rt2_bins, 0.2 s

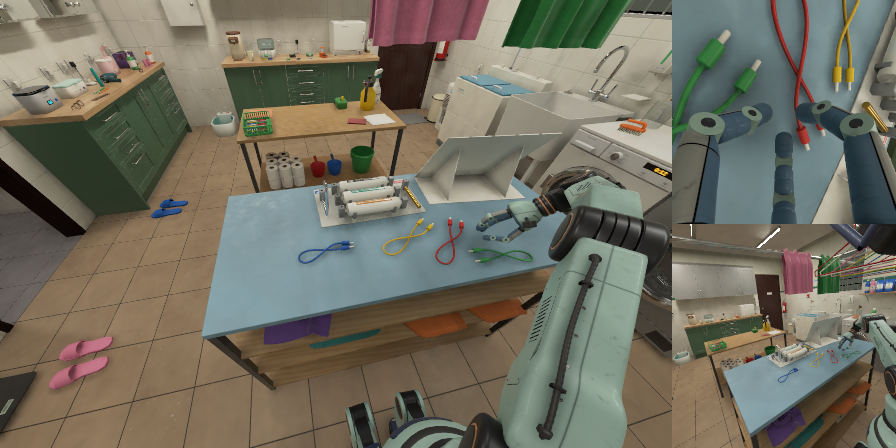R 448 -389 59, 22 62 -75, 94 6 33, 26, tips 0 -21 146, 18 11 147, -18 10 146. Base. Head -12 46. Camera 54 194 609, 68 -14 -72, -20 -98 0

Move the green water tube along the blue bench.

0 114 119 124 125 130 157 208 128 128 128 128 128 128 128 128 128 128 128 128 128 128
